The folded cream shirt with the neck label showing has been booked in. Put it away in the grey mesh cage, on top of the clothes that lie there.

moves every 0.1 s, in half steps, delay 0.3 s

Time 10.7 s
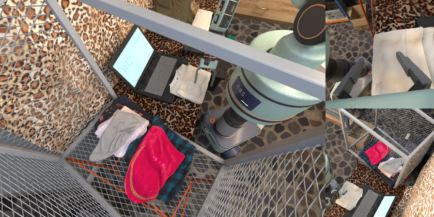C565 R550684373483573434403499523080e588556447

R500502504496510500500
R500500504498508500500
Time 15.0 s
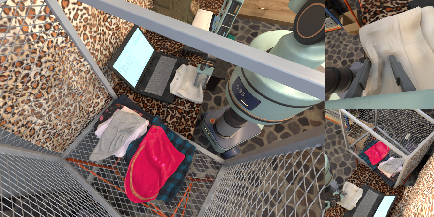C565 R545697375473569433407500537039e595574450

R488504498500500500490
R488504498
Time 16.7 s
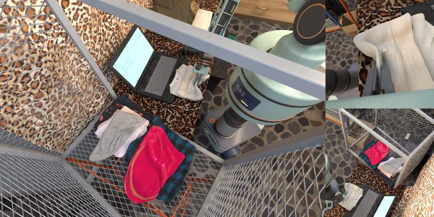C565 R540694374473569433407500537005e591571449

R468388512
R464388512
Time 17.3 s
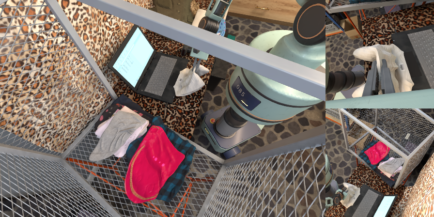C565 R533665377473570434407500537005e589542444

R438410456498506502500
R434424438498508502500
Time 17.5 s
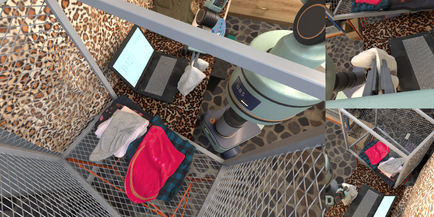C565 R529654377473570434407500538005e589532440

R430436428498510502500
R430446420496512502500
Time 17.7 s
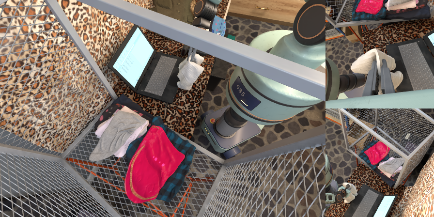C565 R524645375472569434408500539005e589524436

R430454414496512502500
R430458410496512504500
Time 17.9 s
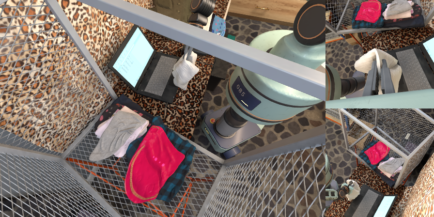C565 R517637370470569434409500541005e586519433

R432460410496512504500
R436464416496512502500
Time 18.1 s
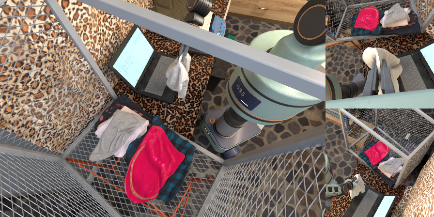C565 R512633364468569435410500544005e583517430

R444468426496512502500
R454474440496508502500
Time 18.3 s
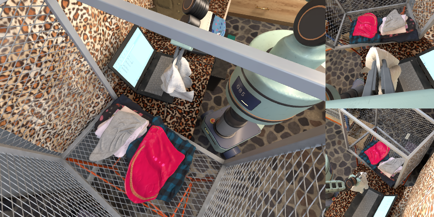C565 R504628354464567435412500548005e578517428

R464478454496506502500
R478486474498504502500
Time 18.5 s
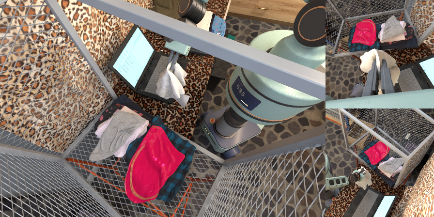C565 R498624345461566436414500551005e573518426

hold
R500498498
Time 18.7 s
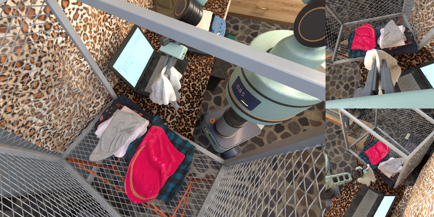C565 R493622339459565436416500554005e569519425

hold
hold
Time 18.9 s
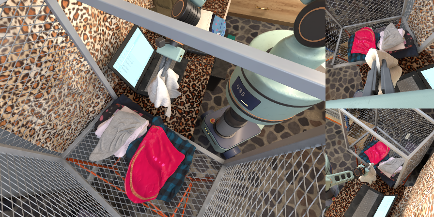C565 R491620336458565436417500555005e567520424

hold
hold
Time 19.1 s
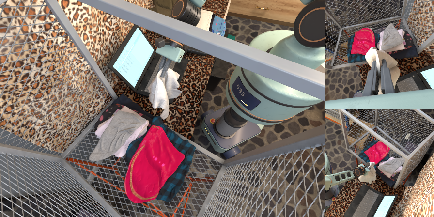C565 R490620336458565437417500555005e567520424

hold
hold
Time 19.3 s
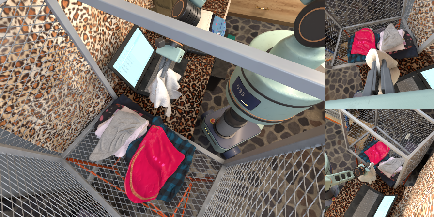C565 R490620335458565436417500555005e567520424

hold
hold
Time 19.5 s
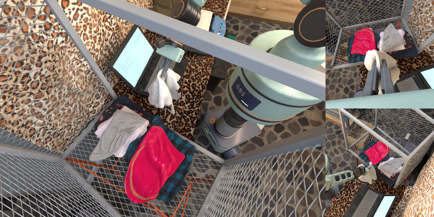C565 R490620335458564436417500555005e567520424

hold
hold
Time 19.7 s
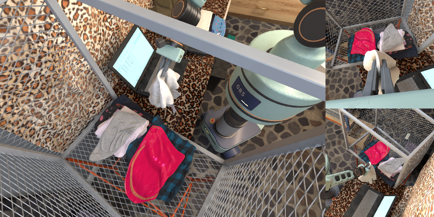C565 R490620335458564436417500555005e567520424

hold
hold
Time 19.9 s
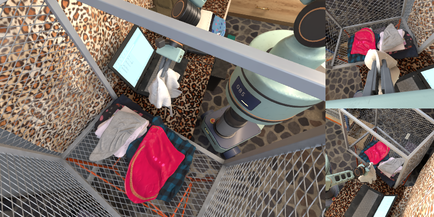C565 R490620335458564436417500555005e567520424

hold
hold
